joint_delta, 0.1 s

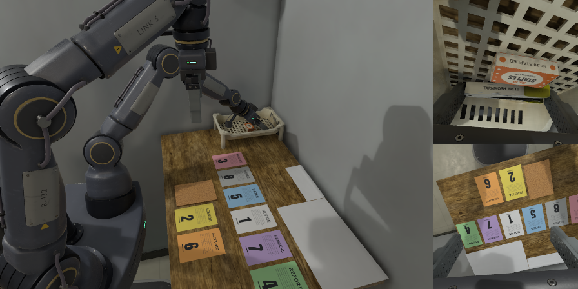R joints -58 32 -19 48 -6 115 39, 377 25 1324, 0 0 -100, 0 100 0, 110. L joints 15 39 -23 80 15 9 -22, 622 531 972, 62 29 -72, -41 91 2, 98. Torso joints 545. Base. Camera 406 -495 1572, 2 82 -57, 100 -4 -3

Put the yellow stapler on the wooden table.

R500499500501500500500500 L471477471499500530522498 B500500500
